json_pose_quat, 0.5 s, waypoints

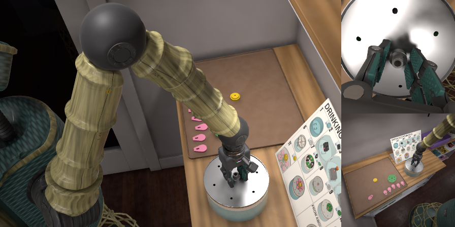R 521 -372 118, 0 0 -100, -96 29 0, 37. Base. Camera 90 -832 1142, 33 59 -74, 76 -63 -16
{"arm": {"position": [0.521, -0.372, 0.118], "rotation": [0.002, -0.595, 0.803, 0.001], "gripper": 0.037}, "base": [0.000, 0.000, 0.000]}

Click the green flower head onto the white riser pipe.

{"arm": {"position": [0.521, -0.372, 0.135], "gripper": 0.035}}
